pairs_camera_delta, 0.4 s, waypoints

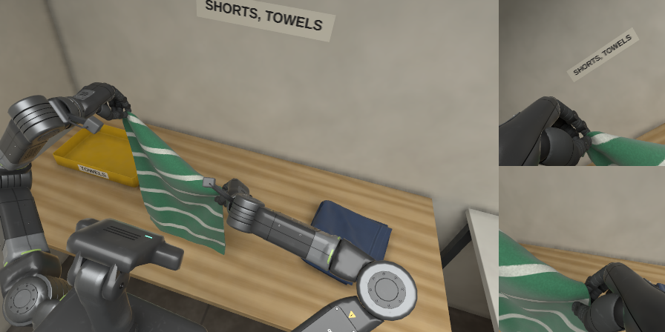R -87 96 904, -56 37 74, 39 -67 63, 0, tips 19 47 122, 21 58 126, 5 53 124, -13 52 122, -27 53 109. L -318 -132 804, 20 26 94, -27 94 -21, 0, tips 19 -47 122, 21 -60 127, 4 -49 122, -13 -50 122, -28 -51 109. Base. Camera 1010, 8 -72 -69

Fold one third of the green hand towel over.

R: position x=+0 y=+0 z=+0 thumb thumb_x=+1 thumb_y=+29 thumb_z=-18 index index_x=-2 index_y=-22 index_z=-10 middle middle_x=+0 middle_y=-6 middle_z=-4 ring ring_x=+0 ring_y=+0 ring_z=+0 little little_x=+0 little_y=+0 little_z=+0 | L: position x=+0 y=+0 z=+0 rotation rx=+0.0 ry=+0.0 rz=-0.1 thumb thumb_x=+2 thumb_y=-31 thumb_z=-19 index index_x=-3 index_y=+27 index_z=-12 middle middle_x=+1 middle_y=+4 middle_z=-2 ring ring_x=+0 ring_y=+0 ring_z=+0 little little_x=+0 little_y=+0 little_z=+0 | base forward=+0 left=+0 turn_left=+0.0
